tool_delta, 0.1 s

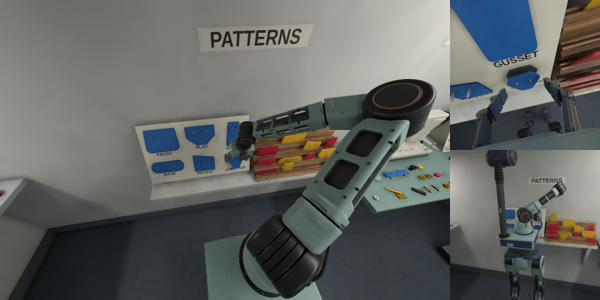R 63 624 496, -6 94 33, 99 0 17, 93. Base. Head -10 48. Camera 772, 0 74 67, 100 0 0

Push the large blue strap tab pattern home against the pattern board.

R499500500500500500473 B500500500
